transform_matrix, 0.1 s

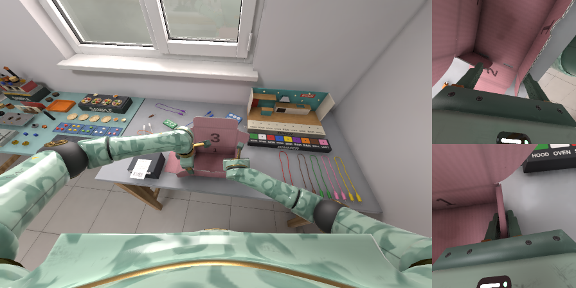R 461 -99 22, 63 -12 -77, -4 -99 12, 17. L 428 112 63, 12 -3 -99, -99 -6 -12, 86. Base. Head 0 54. Camera 109 0 652, 58 0 -81, 0 -100 0
right matrix: 0.779 -0.036 0.626 0.461 0.050 -0.992 -0.120 -0.099 0.625 0.125 -0.771 0.022; gripper: 0.017
left matrix: 0.061 -0.990 0.123 0.428 -0.998 -0.065 -0.027 0.112 0.035 -0.121 -0.992 0.063; gripper: 0.086
base: 0.000 0.000 0.000
head: 0.001 0.950

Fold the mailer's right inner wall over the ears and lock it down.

right matrix: 0.758 -0.041 0.651 0.460 0.086 -0.983 -0.162 -0.102 0.647 0.179 -0.741 0.010; gripper: 0.022
left matrix: 0.063 -0.991 0.117 0.429 -0.998 -0.066 -0.024 0.112 0.032 -0.115 -0.993 0.060; gripper: 0.087
head: 0.003 0.949
